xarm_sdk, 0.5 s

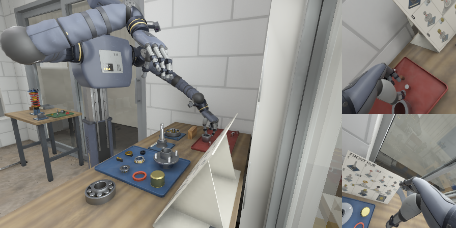R 568 -101 418, 0 0 -100, 100 0 0, 96, tips 15 -12 123, 21 106 124, 4 106 125, -13 107 122, -28 104 102. L 521 371 81, 0 -1 -100, -100 3 0, 14, tips 15 -26 125, 15 -68 125, 6 -44 74, -10 -40 66, -21 -39 59. Base. Camera 965 -471 426, -65 72 -24, 74 67 2
right.set_servo_cartesian([568.4, -101.0, 418.1, -180.0, 0.0, 90.0])
right.set_gripper_position(850)
right.move_thumb(14.9, -12.0, 123.1)
right.move_index(21.1, 105.6, 124.2)
right.move_middle(3.9, 106.3, 125.3)
right.move_ring(-12.6, 106.7, 121.6)
right.move_little(-28.2, 104.4, 102.2)
left.set_servo_cartesian([521.0, 371.1, 81.3, 179.8, -0.6, -91.9])
left.set_gripper_position(127)
left.move_thumb(14.8, -26.4, 124.8)
left.move_index(15.3, -67.9, 125.2)
left.move_middle(6.4, -43.5, 74.1)
left.move_ring(-10.1, -40.3, 66.0)
left.move_little(-21.3, -39.2, 59.2)
base.move(0.0, 0.0, 0.0)

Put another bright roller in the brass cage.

right.set_servo_cartesian([567.4, -100.9, 418.6, -180.0, 0.0, 90.0])
left.set_servo_cartesian([528.5, 371.2, 57.3, 180.2, -0.2, -92.3])
left.set_gripper_position(124)
left.move_thumb(14.7, -26.5, 124.8)
left.move_index(15.2, -67.6, 125.2)
left.move_middle(6.3, -43.7, 74.3)
left.move_ring(-9.6, -40.4, 66.0)
left.move_little(-21.7, -39.1, 59.3)
base.move(0.1, 0.0, 0.0)
